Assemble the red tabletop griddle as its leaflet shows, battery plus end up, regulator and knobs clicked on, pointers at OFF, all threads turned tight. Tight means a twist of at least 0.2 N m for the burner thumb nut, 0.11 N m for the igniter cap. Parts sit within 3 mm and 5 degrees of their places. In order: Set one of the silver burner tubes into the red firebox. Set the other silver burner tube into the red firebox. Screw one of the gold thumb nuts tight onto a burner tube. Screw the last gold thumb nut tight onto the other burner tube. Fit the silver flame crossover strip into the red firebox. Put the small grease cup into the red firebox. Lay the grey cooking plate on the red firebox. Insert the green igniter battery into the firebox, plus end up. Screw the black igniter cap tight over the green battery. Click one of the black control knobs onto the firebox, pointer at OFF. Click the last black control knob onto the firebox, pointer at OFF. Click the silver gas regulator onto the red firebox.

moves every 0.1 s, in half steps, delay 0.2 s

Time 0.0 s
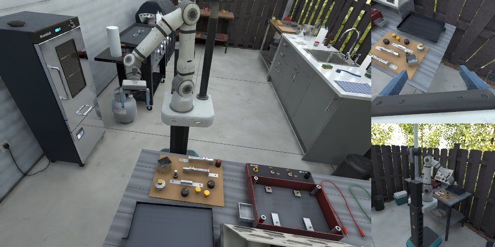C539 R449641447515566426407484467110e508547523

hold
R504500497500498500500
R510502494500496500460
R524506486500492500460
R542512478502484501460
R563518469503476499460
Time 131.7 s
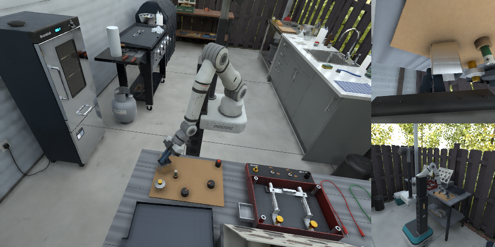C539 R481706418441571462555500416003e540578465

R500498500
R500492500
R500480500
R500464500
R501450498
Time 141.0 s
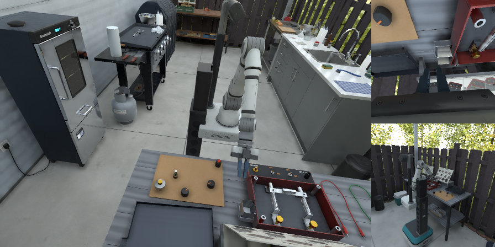C539 R576681377491571430599499487013e587577485

Re501520510
R500502500
hold
hold
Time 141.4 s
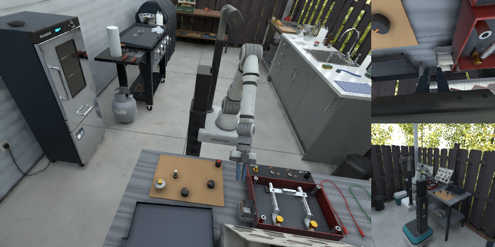C539 R576686377491571430599499487013e587582487

hold
hold
B498500500
B493500500
B488500500
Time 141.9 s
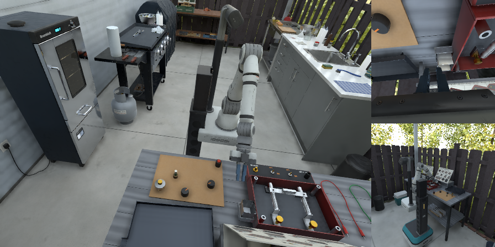C539 R576686377491571431599499487013e587581486

B483500500
B478500500
B473500500
B468500500
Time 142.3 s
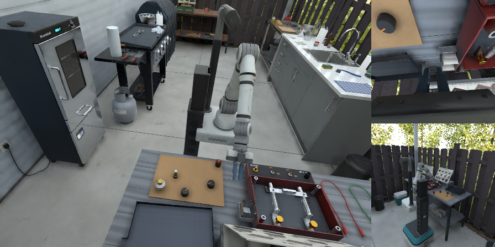C539 R570686378491571431599499487013e579581487

B464500500
B460500500
B456500500
B453500500
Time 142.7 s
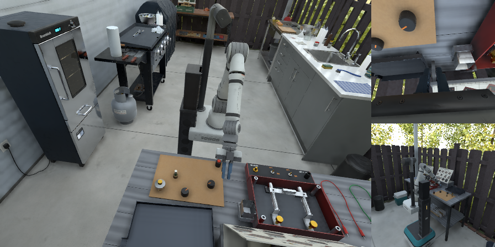C539 R555686380491571431599499487013e564581489

B450500500
B448500500
B446500500
B445500500
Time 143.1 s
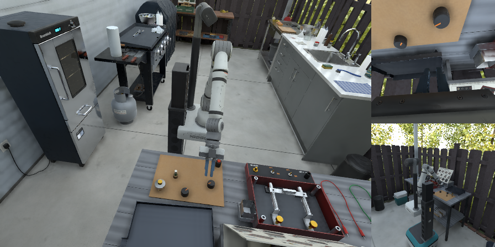C539 R534686382491571431599499487013e543581492

B444500500
B444500500
B444500500
B445500501
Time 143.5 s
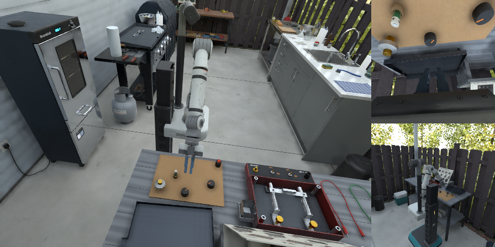C539 R514686385491571431599499487013e525581495

B447500501
B448500501
B450500501
B454500501
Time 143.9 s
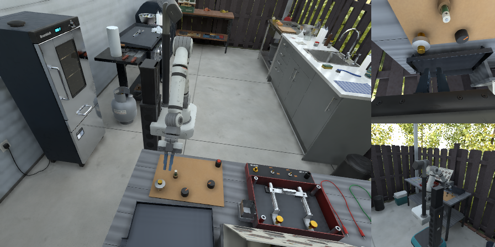C539 R487686389491571431599499487013e496581498

B457500501
B461500501
B465500501
B469500501
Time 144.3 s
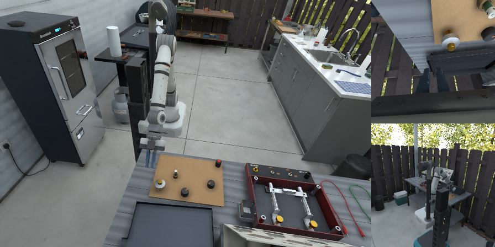C539 R467686391491571431599499487013e477581501

B473500501
B478500501
B484500501
B489500501
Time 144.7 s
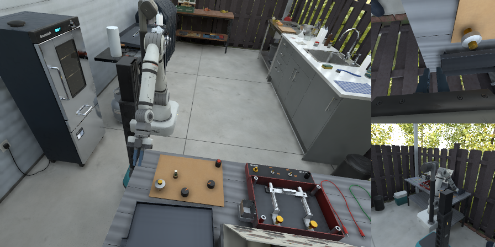C539 R456686393491571431599499487013e467581502

hold
hold
hold
hold
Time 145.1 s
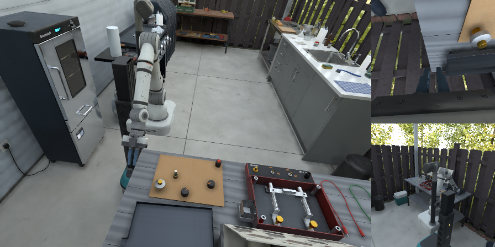C539 R451686393491571431599499487013e462581503

B500500500
B500500498
B500500493
B500500485
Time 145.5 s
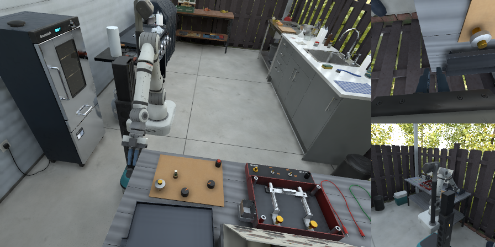C539 R451686393491571431599499487013e462581503

B500500475
B501500464
R498500499 B500500454
B500501445
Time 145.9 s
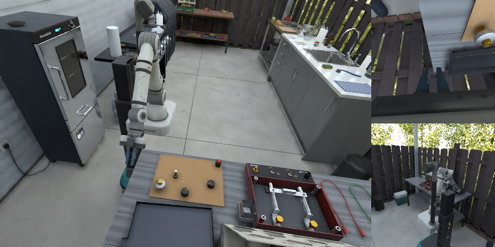C539 R446686393489571431599499483013e461581502

B500500438
R500500500 B501501430
B501501421
B501502412
